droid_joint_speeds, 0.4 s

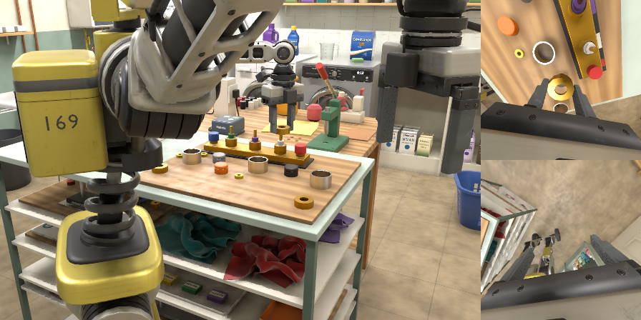R joints -9 124 21 117 -55 84 -146, 341 -317 314, 0 0 -100, 0 -100 0, 110. L joints 79 62 -80 89 85 -91 126, 473 364 145, 0 -1 -100, 98 18 0, 46. Torso joints 482. Base. Camera -26 -730 482, 31 89 -34, 95 -33 0

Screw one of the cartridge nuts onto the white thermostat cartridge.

[0.00, 0.00, 0.00, 0.00, 0.00, 0.00, 0.00, 0.00, -0.05, -0.10, 0.09, -0.71, -0.06, 0.02, 0.76, 0.68, 0.000, 0.000, 0.000, 0.000]
